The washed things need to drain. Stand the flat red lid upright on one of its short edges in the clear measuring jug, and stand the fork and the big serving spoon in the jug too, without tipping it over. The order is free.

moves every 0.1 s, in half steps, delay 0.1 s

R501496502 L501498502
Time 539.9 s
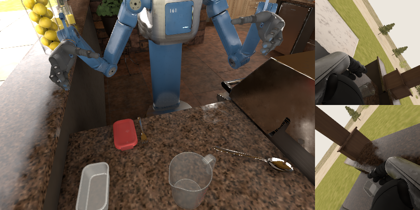C539 R420579402579515441439522424136t521485675i530648677m506649678r482650673l460647646e403646538 L587557422412503453453481587136t521515675i530352677m506351678r482350673l460353646e639643541

Ri499500500m500497500
Ri497500500m500473498r500485502l500497502
Ri494500500m501437479r501441491l502469509 L503498505
Ri493500499m502423446r502416458l508424494
Rm503444439r503428424l510413455
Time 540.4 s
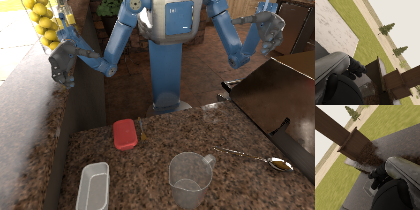C539 R420579402579515441439522424119t521485675i525648677m506601667r483609671l461627653e403646537 L588557423412503453453481586136t521515675i530352677m506351678r482350673l460353646e639643541

Rm502476456r502467435l506445432
Rm501495483r501494464l502485450
R503498503m500498491r501500491l499501478
Rm500500493r501500497l501501494
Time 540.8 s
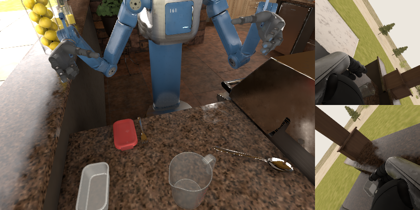C539 R420579402579515441439522424097t521484675i522643678m509562612r485557596l469555590e403646537 L588557423412503453453481586136t521515675i530352677m506351678r482350673l460353646e639643541

Rr500500498l501500497 L501496502
R501498502l501500498 L501492502
Rr500500499l501500499e507492506 L501488502e498488500
Re512486511 L501482504e498482501
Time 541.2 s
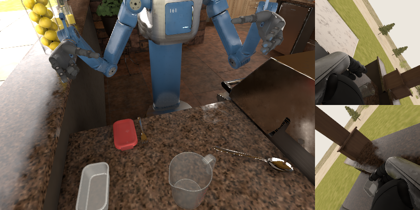C539 R420579402579515441439522424097t521484675i522643678m509562605r486557594l470555585e403646538 L588556422412503453453481587136t521515675i530352677m506351678r482350673l460353646e639643540

Re514484511 L501474504e498476501
Re515484514 L503472505e500474500
Re517478516 L503466503e500468500
Re518476519 L501464502e500464500
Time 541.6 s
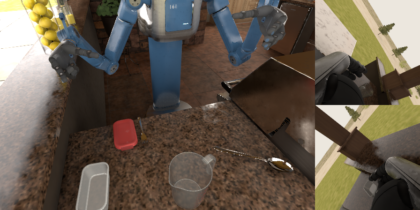C539 R420579402579515441439522424097t521484675i522643678m509562605r486557594l470555585e406642542 L588550423412503453453481587136t521515675i530352677m506351678r482350673l460353646e639636541

Re520474519 L501460502e498462500
Re522472519 L501458502e498460500
Re520468519 L501456504e500458500
Re520468519 L501456504e500458498
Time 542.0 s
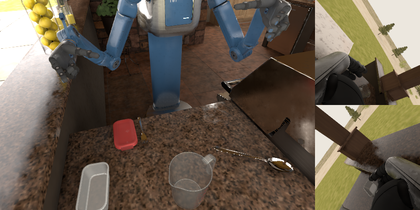C539 R420579402579515441439522424097t521484675i522643678m509562605r486557594l470555585e410637545 L587542422412503453454481587136t521515675i530352677m506351678r482350673l460353646e639629540

Re521468517 L503454503e499458498
Re521466517 L503454503e499458498
Re519466517 L501458502e500458500
Re517468514 L501460504e500460502
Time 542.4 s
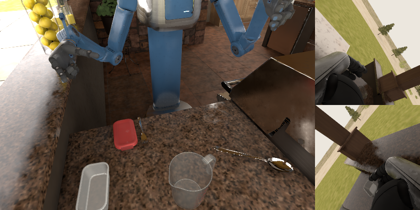C539 R420579402579515441439522424097t521484675i522643678m509562605r486557594l470555585e414630550 L588533422412503453454481587136t521515675i530352677m506351678r482350673l460353646e639620540

Re516470512 L501462504e498464500
R501496502e514474509 L501466504e498468500
Re511476507 L501470502e499472498
Re509480504 L503474503e500476498
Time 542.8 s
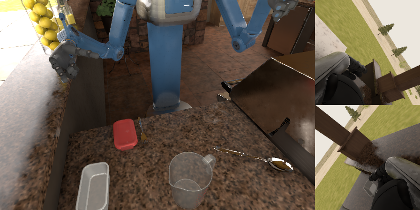C539 R420579402579515441439522424097t521484675i522643678m509562605r486557594l470555585e417623553 L587526423412503453453481586136t521515675i530352677m506351678r482350673l460353646e639612541

L503480503e500482498
L501486502e500488498
L501492504
hold
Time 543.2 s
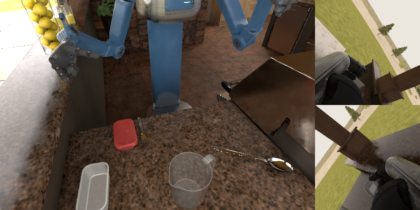C539 R420579402579515441439522424097t521484675i522643678m509562605r486557594l470555585e419620555 L587522422412503453454481587136t521515675i530352677m506351678r482350673l460353646e639608541

hold
hold
R515502499503504505500t500502501i499500500
R530512495509508512500t500505501i499496500
R545524490514512520500t500508501i500493500
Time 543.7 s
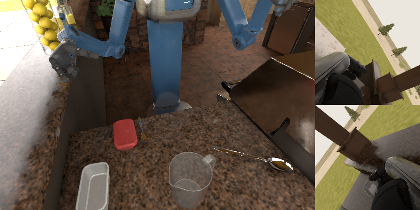C539 R421580402578517440438522425097t521485675i522643678m509562605r486557594l470555585e419620555 L587522423412503453453481586136t521515675i530352677m506351678r482350673l460353646e639608541

R553532485519516523500t500511501i500496500
R555538482521518525500t500512501i500497500 L503498503
R554544482522520528500t500503502i500497501
R549550483522520528500t500508502i501484502m500500497r500501497l500501497
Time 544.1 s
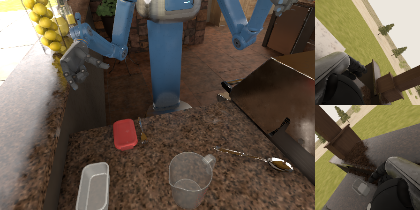C539 R432590398565539435425520437079t522499679i521636678m509562605r486557594l470555585e429624549 L588522422412503453453481586136t521515675i530352677m506351678r482350673l460353646e639608541

R547552484523520526500t500492498i500499500m501500500r500501500l500500499e531508462
R546558486523520524500t500497498i500501499m500500501r500500501e510500465
R544564488523520524500t500498497l500500502e523504462
R545568490525520524500t500501500i500498500m499500500l500500501e520502459
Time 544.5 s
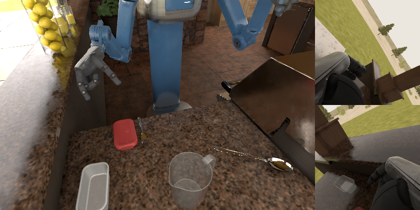C539 R439602394548558435415515450080t521495678i522632679m509562605r486557593l470555584e434625544 L588522422412503453453481586136t521515675i530352677m506351678r482350673l460353646e639608541

R547572492525520524500t500519502i501479501m500500496r500500497l500501498e508498455
R546576494525520524500t500501500i500501500m501500500r499500500l501500500e524502456
R546578496524518522500t500499499m500500501e525502454
R541564499521514517500t500493498r500500502e504496456
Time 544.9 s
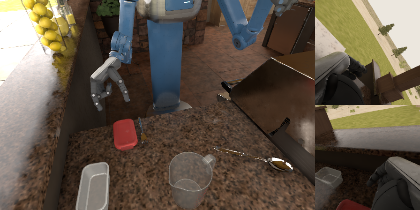C539 R447618393526576440406506466063t522507679i522620680m509562603r486557592l470556583e438625537 L588522423412503453453481586136t521515675i530352677m506351678r482350673l460353646e639608541

R529548500516510512500e500494465
R514526501509504506500e505498479
R503508503
hold
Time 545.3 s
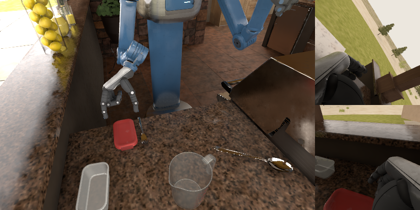C539 R453630393513584447403499475076t522500677i521633679m508562605r486557594l470556585e440625531 L588522422412503453453481586136t521515675i530352677m506351678r482350673l460353646e639608541

hold
R500498502500500500500 L500498502
hold
R500508500
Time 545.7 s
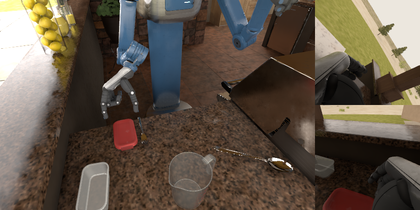C539 R453630393514584447403499474076t522500677i521633679m508562605r486557594l470556585e440625531 L588522423412503453453481586136t521515675i530352677m506351678r482350673l460353646e639608541

R498524500
R498544501
R496558501500502498500e501502515
R496560501e501502513
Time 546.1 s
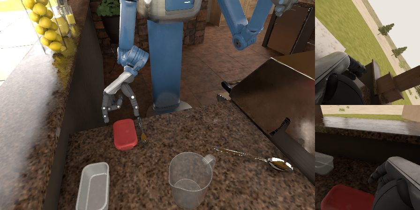C539 R453639392514584448403500475076t522500677i521633679m508562605r486557594l470556585e440625534 L588522423412503453454481587136t521515675i530352677m506351678r482350673l460353646e639608541

R498550500e502502511
R500536502e503500507
R499522504
R501510504
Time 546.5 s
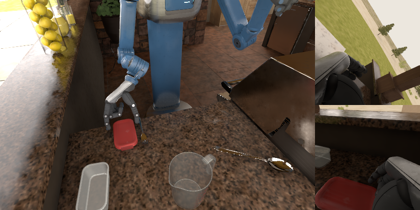C539 R452647392514584448403500475076t522500677i521633679m508562605r486557594l470556585e440626536 L588522422412503453453481586136t521515675i530352677m506351678r482350673l460353646e639608541

R501504502
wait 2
Rt500504500i500498500
R500498502500500500500t500507500i500495500
Rt500510500i500491500
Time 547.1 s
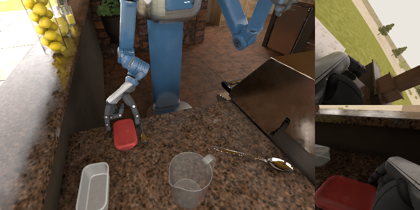C539 R452648392513584447403500475075t522501677i522633678m508562605r486557594l470556585e440626537 L588522423412503453454481587136t521515675i530352677m506351678r482350673l460353646e639608541

Rt499511500i499490500
R500500502t499505500i499489500
Rt499499500i499501500
Rt500508500i501493500m500500498r500500498l500500499
Rt500519500i501484500m501500495r500500496l500500496
